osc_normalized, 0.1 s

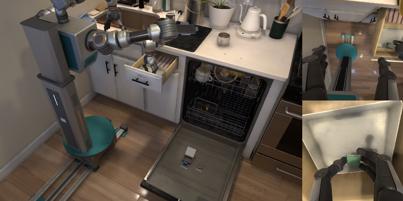R 392 -380 776, 1 0 -100, -5 -100 0, 32, tips 0 -22 144, 23 19 145, 0 27 147, -23 22 146. L 405 -90 1037, 0 0 -100, 0 -100 0, 126, tips 0 76 145, 23 -74 147, 0 -74 147, -23 -74 147. Base. Camera -862 -1103 1801, 64 37 -67, 49 -87 -1

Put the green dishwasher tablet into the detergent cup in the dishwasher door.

[0.002, -0.024, 0.111, 0.000, 0.000, 0.000, 0.73, 0.000, -0.007, 0.006, 0.000, 0.001, 0.006, 0.000, 0.007, 0.007, 0.000, 0.000, 0.000, 0.000, 0.000, 0.000, 0.000, 0.000, 0.000, -1.00, 0.000, 0.000, 0.000, 0.000, 0.000, 0.000, 0.000, 0.000, 0.000, 0.000, 0.000, 0.000, 0.000, 0.000, 0.000]
